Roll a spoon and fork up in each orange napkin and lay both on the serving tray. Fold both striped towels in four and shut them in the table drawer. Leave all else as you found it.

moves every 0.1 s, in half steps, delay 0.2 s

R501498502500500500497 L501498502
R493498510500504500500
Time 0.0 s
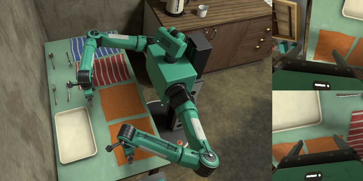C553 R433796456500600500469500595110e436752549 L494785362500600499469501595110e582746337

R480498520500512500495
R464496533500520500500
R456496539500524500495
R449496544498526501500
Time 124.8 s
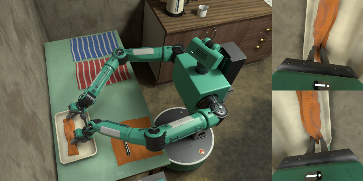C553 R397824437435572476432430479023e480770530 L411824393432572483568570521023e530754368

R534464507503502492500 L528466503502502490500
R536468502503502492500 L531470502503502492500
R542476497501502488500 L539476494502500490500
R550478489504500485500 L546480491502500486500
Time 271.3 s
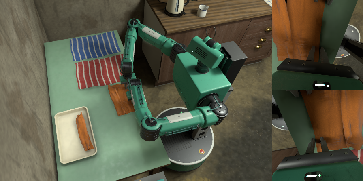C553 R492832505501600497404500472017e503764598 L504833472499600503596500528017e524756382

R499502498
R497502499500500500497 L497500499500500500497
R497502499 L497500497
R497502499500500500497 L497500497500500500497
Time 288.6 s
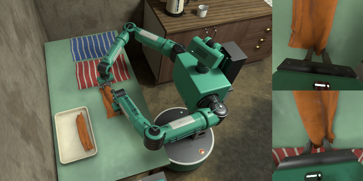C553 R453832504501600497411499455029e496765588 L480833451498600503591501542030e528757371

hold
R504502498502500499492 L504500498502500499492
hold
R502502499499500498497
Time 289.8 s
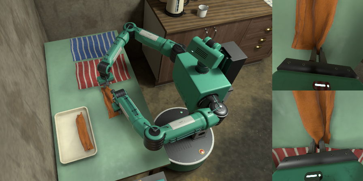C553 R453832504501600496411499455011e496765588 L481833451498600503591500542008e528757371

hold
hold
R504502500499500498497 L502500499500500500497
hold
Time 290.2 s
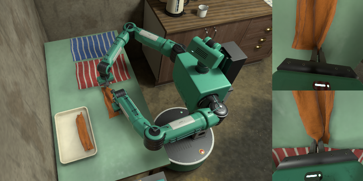C553 R453832504501600497411499455005e495765587 L481833451498600503591500542005e528757371

hold
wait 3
R502490499 L501488497
R504476498 L498476496
R503466497 L498466496
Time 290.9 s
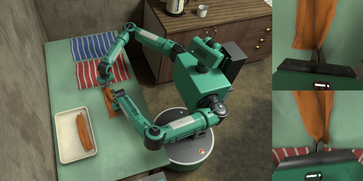C553 R453832504501600497411499454004e496765588 L481832451498600503591500542004e528757371

R505464496 L500466496
R504464494 L501466493
R506466493e497480493 L500468489
R508468488500504500500e497480493 L500468485500502500500
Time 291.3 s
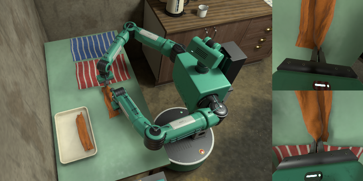C553 R453826504501600497411500454004e496763588 L480826450498600503591500542004e529754370

R508468483500506500500e492488486 L500468480500504500500
R511468480500506500500e491494484 L498468477500506500500
R512466477500508500500e490490483 L497468473500508500500
R513466475500508500500e493486484 L500470470500508500500
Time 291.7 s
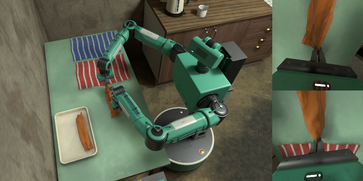C553 R454820501502600497410500457004e495759586 L479820447498600503591500541004e531751368

R510466474500508500500 L500466470500506500500e515484480
R513472475500508500500 L502472469500506500500
R511474475500508500500 L500472470500506500500
R512480473 L502482469500504500500
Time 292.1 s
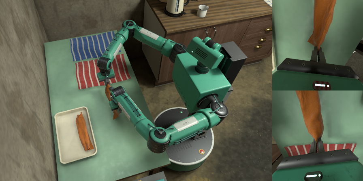C553 R456813496501600497408500462004e494756583 L479814441499600503593500536004e534748364

R510482469500504500500 L501484467
R511486467501504502500 L501488462500504500500
R511490465501506502500 L503490462
R510490463500506500500 L502490460501504502500
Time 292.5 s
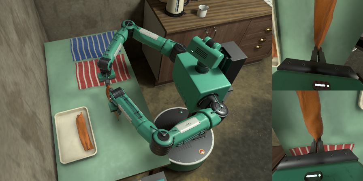C553 R458810491501600497406500465004e491754578 L478810435499600503594500534004e537747359

R510490463 L502490460
R511490465500504500500 L503490462500504500500e517496479
R512492468500504500500 L503492466
R508494479 L501494478
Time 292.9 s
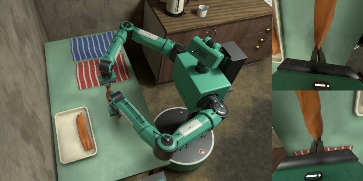C553 R460808483501600497405500468004e489753572 L479808426498600504595500531004e541747354

hold
hold
hold
hold
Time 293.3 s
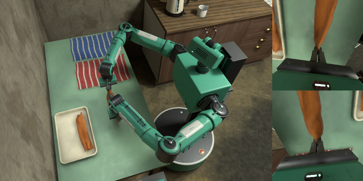C553 R461808479501600497405500470004e488753570 L478808423499600504595500530004e542747352

hold
hold
R484492483498502505500 L484492483500500504500
R464484468497502508500 L466486467497500508500
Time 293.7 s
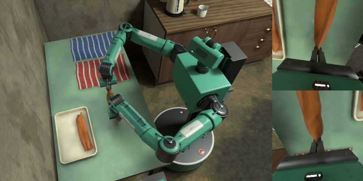C553 R461808480501600497405500470004e488753570 L479808423499600503595500530004e542747352

R454480455497500512500 L454482455497500512500
R451482454498500514500e486490454 L451482454498500514500
R451480454496500515500e487486451 L449480453496500515500
R452480456495500513500 L452480456495500513500
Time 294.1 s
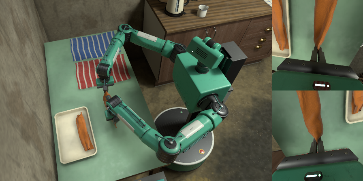C553 R453805473495600495405494470004e485752563 L471805416493600502595506530004e543747351

R453484457495500513500 L454484459495500513500e499496503
R454486461497500512500 L454486461497500512500e499496503
R458488464497500512500 L455490463496500511500
R459492466496500511500 L457492467496500511500
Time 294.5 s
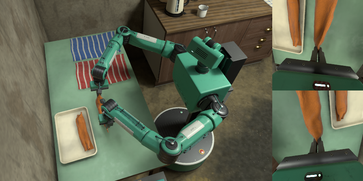C553 R443802464486599492406485470004e484750554 L461802407484599499594516530004e544745351

R455494467497500512500 L455494467497500512500
R452496465496500515500 L452496465496500515500
R449496463494500516500 L449498463496500517500
R447496464494500516500e495502459 L449496463495500518500e492506508
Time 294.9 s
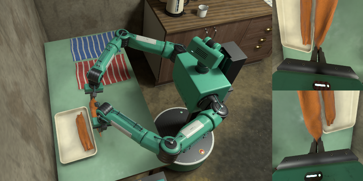C553 R433800456478597490407476471004e482750546 L451800399477597496593523529004e543747352

R450496465494500516500 L449496463495500518500e490502511
R451496467496502517500 L450496465496500515500
R454500470496500515500 L452500471495500513500
R455502472497500512500 L456504474497500512500
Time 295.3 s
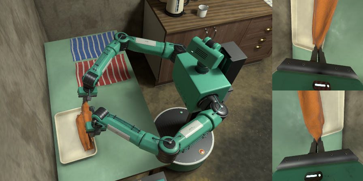C553 R422800448468594486410466472004e481751538 L440800391466594493589535528004e541748353

R455508478496500511500 L457508477496500511500
R457510482496500511500 L458510479498500510500
R458514484496500511500 L456514484496500511500
R459516485496500511500 L457518486497500512500
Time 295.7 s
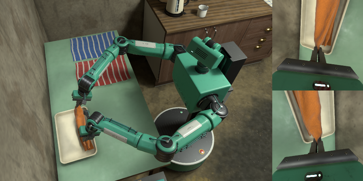C553 R412802443461591484413458473004e481754532 L430802386459591491587542527004e538751356

R459520487496500511500e499516468 L459520487497500512500
R462520488498500510500 L462520488498500510500
R467522489499500507500 L467524489497500508500e477522528
R470526491498500505500 L469526490e478524529
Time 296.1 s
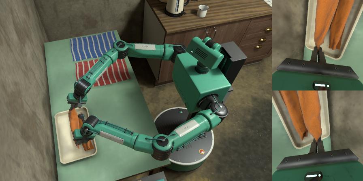C553 R403806439455588482416452474004e481757526 L420806383453587489584548526004e535755360

R472530491498500505500 L472530491498500505500e480524529
R473532492498500505500 L472532491
R474536490498500505500 L472534491498500505500
R473534492498500505500 L472536491499500507500
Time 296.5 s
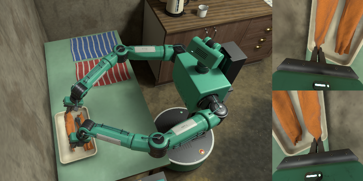C553 R396812437452586481418449474004e481762520 L414813380450586488582551525004e531760365

R474536492498500505500 L473536492
R475532493499500507500 L477534493498498505500
R482530495 L481528495
R488522497500500504500 L489524494498500505500
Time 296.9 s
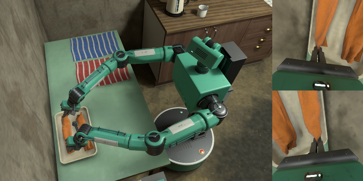C553 R390820435449584480420446475004e482768514 L407820378447584488580554525004e528766370

R495516498497500508500 L495516498497500508500
R501512502497500512500 L502512499497500512500
R506508504496500515500 L508508503496500515500
R511504504494500516500 L512504503496500517500
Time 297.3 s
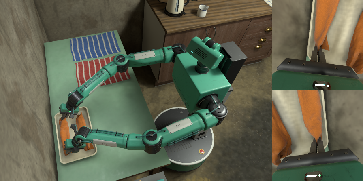C553 R387826434446581480422442475004e482771513 L404826377444581486578558524004e528769371

R513504505494500516500 L515504504496500515500
R515504504495500513500e497496523 L515504504497500512500
L511502504497500508500
hold
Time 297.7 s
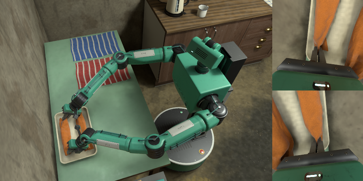C553 R388827435437574477429433478004e480770521 L406827378435575483571567522004e531768364

hold
hold
hold
hold
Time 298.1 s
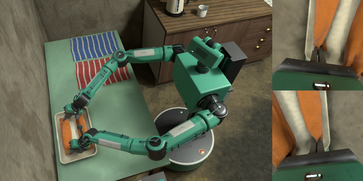C553 R389828435436573476430432478004e480770521 L407828378434573483570568522004e532768363

R503498503
L503496503
R503496503
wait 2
R503498501
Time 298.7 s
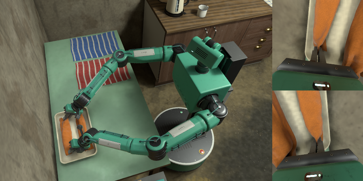C553 R389828435436573476430432478004e480769522 L407828378434573483570568522004e532768363

R505484502501500497500 L505482502501500497500
R508456503502500490500 L508454503504500489500
R513434505504500485500 L512434503506500484500e491470515
R518432505505500482500 L516432506505500482500e491466519
